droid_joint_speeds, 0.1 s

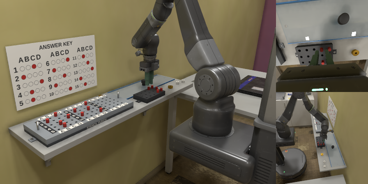R joints 15 42 91 0 48 -14, 511 -186 66, 0 0 -100, -1 -100 0, 21. Torso joints 487. Base. Camera -270 814 498, 61 -71 -36, -76 -65 1

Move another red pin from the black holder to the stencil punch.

[0.00, 0.07, 0.02, 0.00, -0.09, 0.00, 0.81, -0.001, 0.000, 0.000, 0.00]
